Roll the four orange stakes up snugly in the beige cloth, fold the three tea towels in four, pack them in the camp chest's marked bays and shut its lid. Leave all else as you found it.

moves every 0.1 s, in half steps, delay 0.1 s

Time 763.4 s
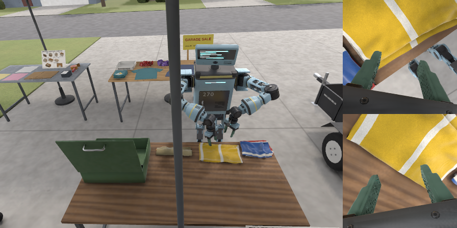C534 R568780551515599498575490566062e503702597 L602780578485599500432489573056e678696595

R524534485500536506500 L480530517502468493500
R524532482500536506500 L477530517502468493500
R525532484500536506500 L477534517503466495500
R527534485498534504500 L476534515503466495500
R527534485498534504500 L476534515500468494500
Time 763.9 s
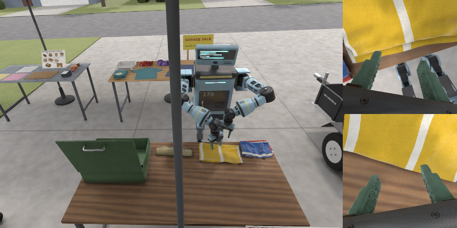C534 R574788547510599495591493540062e512706595 L597787582491600500414492551056e671699592

R525534484498536504500 L477534517500468494500
R525532484500536506500 L477534517502468493500e457516492
R527534485500536506500 L476534518502468493500
R527532485498534504500 L477532517500468494500
R521528487498528504500 L482528516502474496500
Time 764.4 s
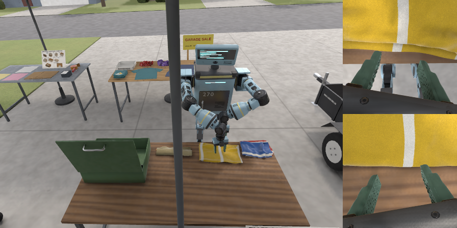C534 R581798543502600492600498504062e529714595 L590797587498600500402498519056e657706589

R515518490498520504500 L487518509502482496500
R507510496498510501500 L493508504
R502504499 L498502501500498500500
R500500500500500500500 L500500500
hold
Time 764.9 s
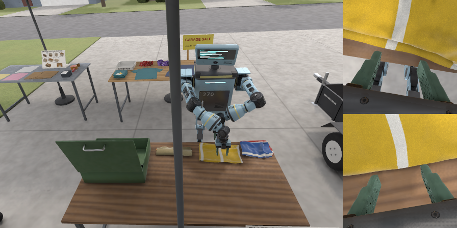C534 R584801541499600491600500492062e534717596 L588801589500600500400500508056e654708589

hold
hold
hold
L500498500
hold
hold
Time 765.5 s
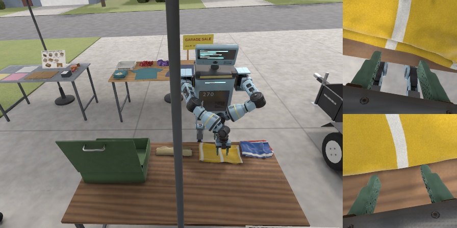C534 R584801541499600491600500492062e534717596 L588800589500600500400500508056e655708589

hold
R497528503 L501528502
R497556505 L503556503500502500500
R497570508 L503570503
R498558504 L503562500498502501500
R498536504 L501538502
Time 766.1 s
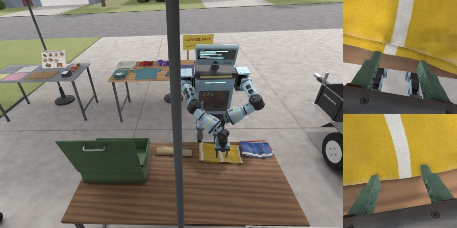C534 R583811542499600491600500492062e536723597 L588810589500600501400500509056e653714589

hold
R499500498
hold
hold
hold
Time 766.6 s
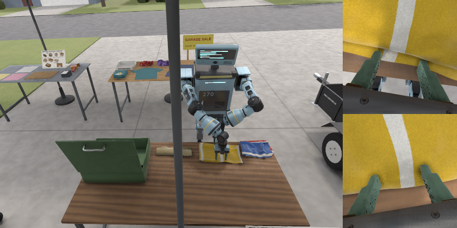C534 R583816542499600491600500492062e538727599 L588815589500600500400500510056e652718590

R500504500 L500504500
R500508500 L500508500
R501510502 L500510500
R500508500 L502508499
R500508500 L500508500
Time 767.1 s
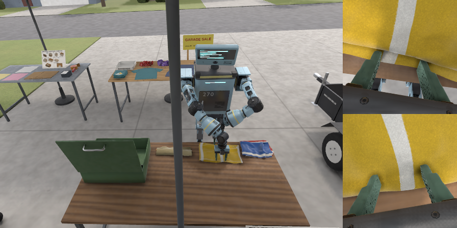C534 R583817542499600491600500492062e539728599 L589817589500600500400500510056e652719590

R500508500 L500508500
R500506500 L500506500
R500500500 L500500500
hold
hold
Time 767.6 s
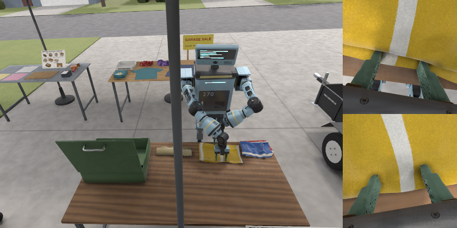C534 R583818542499600491600500492062e539729600 L589818589500600500400500510056e652720590

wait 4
R500502500 L500502500
R500506500 L500504500
R500508500 L500506500
L500508500
R500508500 L500510500
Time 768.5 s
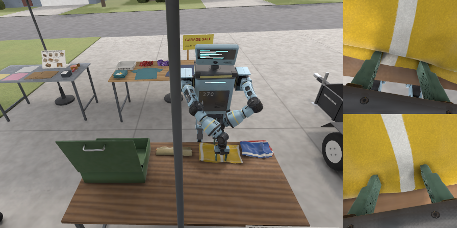C534 R583818542499600491600500492062e540729600 L588818589500600500400500510056e652720590

L500508500
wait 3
L500506500500500500500
hold
R500506500500500500500
hold
hold
L500504500
hold
hold
R500506500500500500497 L500504500500500500497
